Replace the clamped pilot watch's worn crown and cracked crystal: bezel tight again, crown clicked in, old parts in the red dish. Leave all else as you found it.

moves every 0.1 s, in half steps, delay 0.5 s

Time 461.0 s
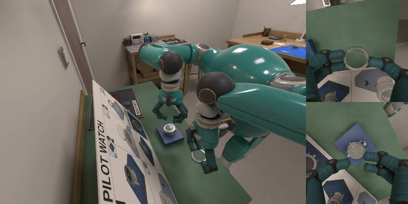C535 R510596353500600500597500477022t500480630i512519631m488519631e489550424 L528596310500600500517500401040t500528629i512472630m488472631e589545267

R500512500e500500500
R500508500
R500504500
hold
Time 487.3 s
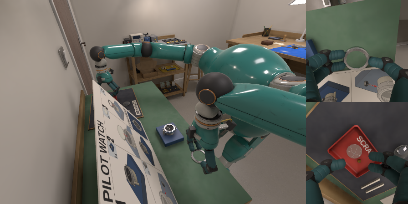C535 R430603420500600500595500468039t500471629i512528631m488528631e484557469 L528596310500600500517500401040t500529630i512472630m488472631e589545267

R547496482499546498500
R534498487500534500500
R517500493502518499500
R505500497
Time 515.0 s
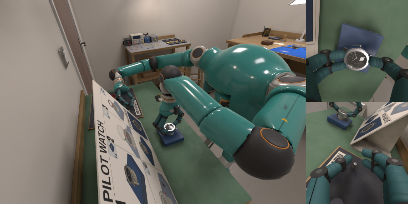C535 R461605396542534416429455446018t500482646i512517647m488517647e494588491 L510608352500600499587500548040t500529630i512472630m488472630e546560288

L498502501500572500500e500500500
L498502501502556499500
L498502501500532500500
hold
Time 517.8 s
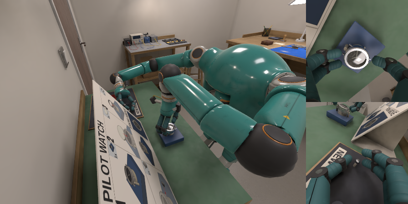C535 R462610394542534416429455446018t500482646i512517647m488517647e495591490 L510606353500600500547500588054t500536633i512465634m488465634e546558288

L500500500499490498500
L500500500
hold
Rt500505500i500496500m500496500
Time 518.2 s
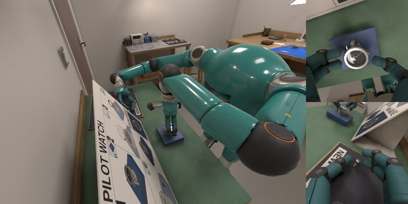C535 R462610394542534416429455446018t500482646i512517647m488517647e495591490 L510607353500600500491500600054t500536633i512465634m488465634e547557288

Rt500506500i500495500m500495500
Rm500495500
Rt500506500i500495500m500495500
R502500499t500506500i500495500m500495500
Rt500506500i500495500m500495500
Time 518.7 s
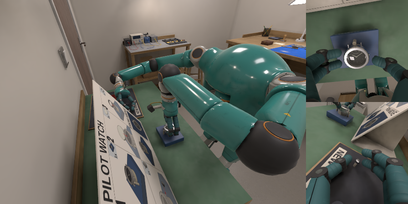C535 R462610394542534416429455446018t500482646i512517647m488517647e495591490 L510606353501600500482500598054t500536633i512465634m488465634e546556288

R500500500t500500499i500495500m500499500
Rt500499499i500495500
Rt500505498i500499499m500495498
Rt500509497i500497498m500492497
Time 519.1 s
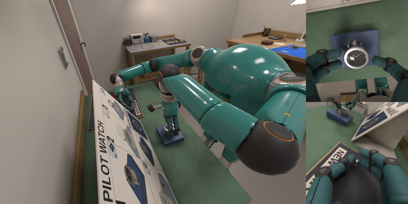C535 R462610394542534416429455446006t500489646i512511647m488512647e495591490 L510606353501600500482500598054t500536633i512465634m488465634e546556288

Rt500510497i500497498m500492497
Rm500491497
Rm500490496
Ri500499499
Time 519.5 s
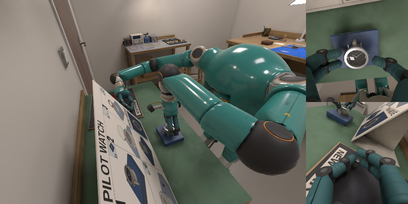C535 R462610394542534416429455446002t500490646i512506647m488512648e495591490 L510606353501600500482500598054t500536633i512465634m488465634e546556288

Rt500506497
Lt500497497i500504496m500505496
R500496500 L502502499t500494496i500505496
R500490500 Li500505497m500505497
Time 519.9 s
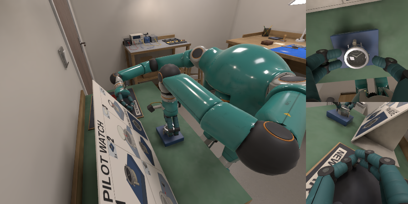C535 R462610394542534416429455446000t500493645i512504645m488512648e495591490 L510606353501600500482500598054t500536633i512465634m488465634e546556288

R500486500 L502504499i500504499m500504499
R500484500 L500506500i500505500m500505500
R500474500 L500506500i500505500m500505500
R500462500e496476505 L500504500t500504502i500501500m500505500
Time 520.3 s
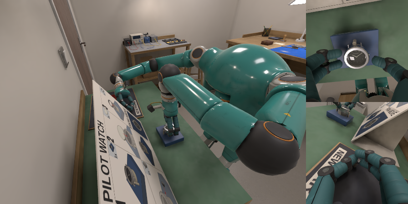C535 R462610394542534416429455446000t500493645i512504645m488512648e495591490 L510606353501600500482500598051t500535632i512467633m488467633e546556288

R500460500 Lt500495499i500501499m500501499
R500466500 L501502502500504500500t500491497i500504498m500503498
R498480501 L501502502500520500500t500486495i500507497m500505497e502494499
L500502500500540500500m500507498
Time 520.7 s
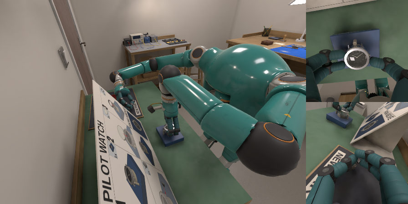C535 R462607394542534416429455446000t500493645i512504645m488512648e494590491 L510607352501600500482500598042t500531629i512472631m488472631e547557288

L500502500500558500500t500489497i500508498
L500502500500572500500
L500502500500586500500
L500502500500596500500t500490496m500508497
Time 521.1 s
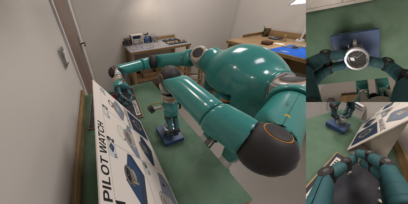C535 R462599394542534416429455446000t500493645i512504645m488512648e494585491 L510608353501600500485500599040t500529629i512472630m488473630e547557288

L499502498502592499500
L500502500502580499500
L500502500500566500500
L500502500500556500500e500500500
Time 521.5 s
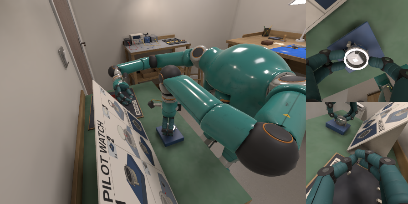C535 R462599394542534416429455446000t500493645i512504645m488512648e494585491 L510608353500600499531501595040t500528630i512472631m488472631e546557288

L500502500500550500500
L500502500500550500500
R500500500 L498502501502550499500
L499502505502546499500
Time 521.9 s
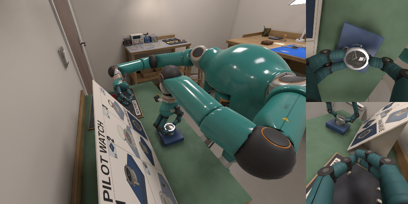C535 R462599394542534416429455446000t500493645i512504645m488512648e494585491 L510608352500600500581500558040t500528630i512472631m488472630e546560288

L499502505500530500500
hold
hold
R506494499497492518500 Lt500492497i500507498m500506498
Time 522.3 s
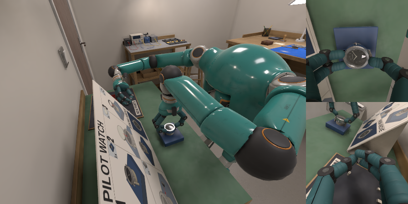C535 R462599394542534416429455446000t500493645i512504645m488512648e494585491 L510608352500600499597500525039t500528629i512471631m488473630e546560288

R515488498494482538500 L499498503t500497499i500502499m500502499
R521482497491476553500t500505498m500489495 L499496503t500501500i500499500m500499500
R526480497488470564500 L499490503t500502500i500498500m500498500
R529478498488466567500e500480507 L500474500t500504500i500496500m500496501
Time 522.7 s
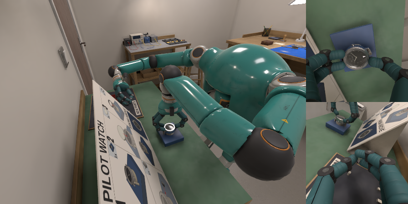C535 R462599394542534416429455446000t500493645i512504645m488512648e494585491 L510607352500600499600500508040t500529629i512472631m488472630e546561288

R529480498488466567500 L501458497t500506503i500493505m500493506
R529480498488462567500 L506438487t500507505m500494505e514456492
R529478495489460566500 L516428472m500496504e532436479
R529478495490458563500 L534444446e553450463
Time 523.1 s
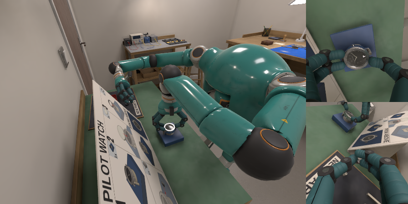C535 R465596393542543420454434441000t500493645i512504645m488511647e494584492 L510607352500600500600500507041t500529629i512471631m488471630e546560288

R529480495492454562500 L548466427e572474445
R531484489492452562500 L553476415
R532486484493450560500 L553478412
R534496476495448556500 L554480414
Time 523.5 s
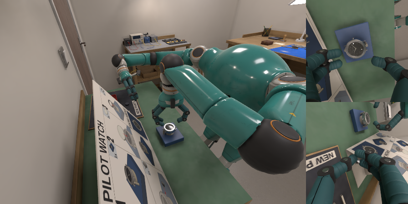C535 R471593393538556426510418443000t500492646i512504644m488511647e493580493 L511596351500600500600500507054t500536633i512464635m488465635e547555288

R537498467495446556500 L554480416
R540504461496444553500 L552480417
R540506457498444552500 L547482425
R540508454497442550500 L536486442
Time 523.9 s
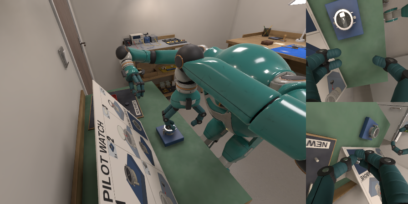C535 R478589392533568435563433461000t500492646i512504644m488511647e492577491 L521588335499600500600501507056t500537634i512464636m488464636e562547278

R540508454497440548500e480490437 L522490462
R540510454501438546500e481486435 L511494482e524492498
R540510454502436543500 L503498494
R540508454503434542500
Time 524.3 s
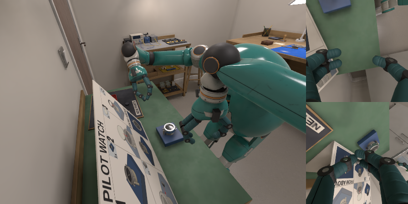C535 R486589385528579445594465497000t500492646i512504644m488511647e488577482 L533584317499600500600501507056t500537634i512464636m488464636e583546268

R540508457504436539500
R533508465503448533500
R525506474501462522500
R513502486500480512500
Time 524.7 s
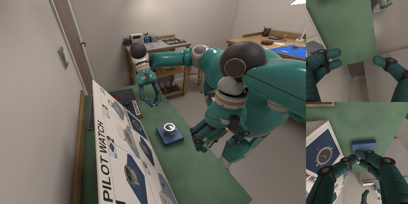C535 R494592375521587456591499541000t500492646i512504644m488511647e484575469 L538582310500600500600500507056t500537634i512464636m488464636e594545266

R504500495500494504500
hold
R500500500
R500502500
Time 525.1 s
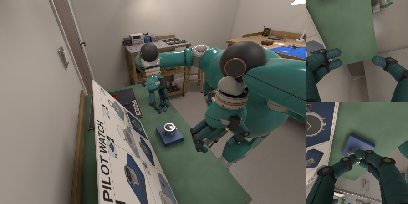C535 R502593367514593466563518576000t500492646i512504644m488511647e482572453 L538582309500600500600500507056t500537634i512464636m488464636e595545266

R500514500
R502528499
R502538499
R503542498
R503542498
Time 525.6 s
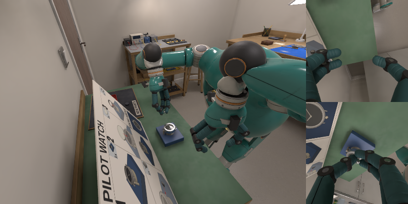C535 R503594365513594467558520579000t500492646i512504644m488511647e482571450 L537582309500600500600500507056t500537634i512464636m488464636e595545266

R502540496
R502530496
R503518494
R501508495
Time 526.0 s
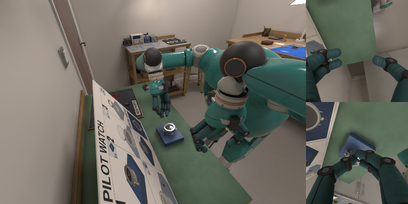C535 R503599365513594467558520579000t500492646i512504644m488511647e483575451 L537582309500600500600500507056t500537634i512464636m488464636e595545266

hold
hold
hold
R500498500
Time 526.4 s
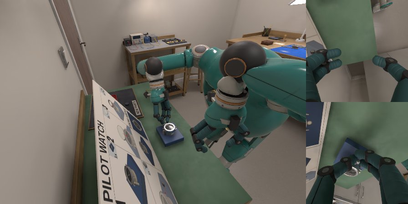C535 R504607365513594467558520579000t500492646i512504644m488511647e483580452 L537582309500600500600500507056t500537634i512464636m488464636e595545266

R501496497
R501498497
R501502497
hold
R503502498
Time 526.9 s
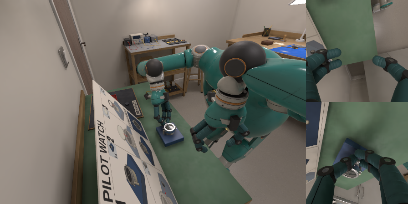C535 R504608364513594467558520579000t500492646i512504644m488511647e483580451 L537582309500600500600500507056t500537634i512464636m488464636e595545266

R503502498
hold
R501502497
hold
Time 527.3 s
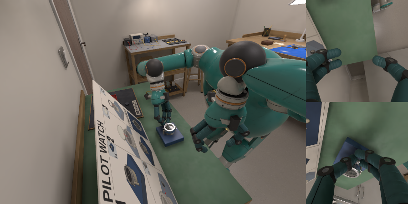C535 R504608363513594467558520579000t500492646i512504644m488511647e483580451 L537582309500600500600500507056t500537634i512464636m488464636e595545266

hold
R502500499
hold
R501498497
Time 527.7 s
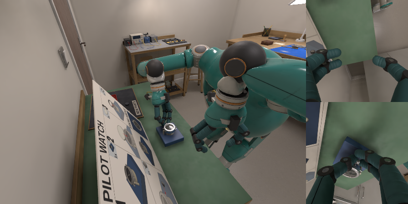C535 R504608363513594467558520579000t500492646i512504644m488511647e483580450 L537582309500600500600500507056t500537634i512464636m488464636e595545266

hold
hold
hold
hold
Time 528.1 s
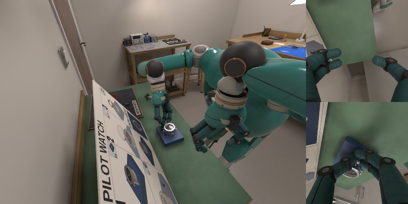C535 R505608363513594467558520579000t500492646i512504644m488511647e483580450 L537582309500600500600500507056t500537634i512464636m488464636e595545266

R499498498
R501498497
R502498496
R502500496
hold
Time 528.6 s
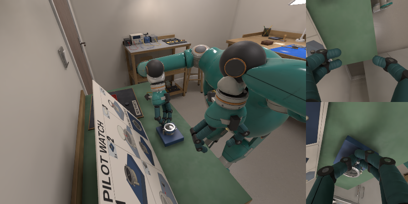C535 R505608362513594467558520579000t500492646i512504644m488511647e483580450 L537582309500600500600500507056t500537634i512464636m488464636e595545266

R502502496
hold
R502502496
R502502496
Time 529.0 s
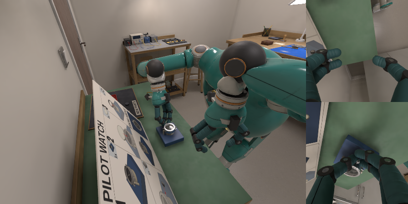C535 R505608362513594467558520579000t500492646i512504644m488511647e483580449 L537582309500600500600500507056t500537634i512464636m488464636e595545266

hold
R502502496
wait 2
R502500499
R499500503
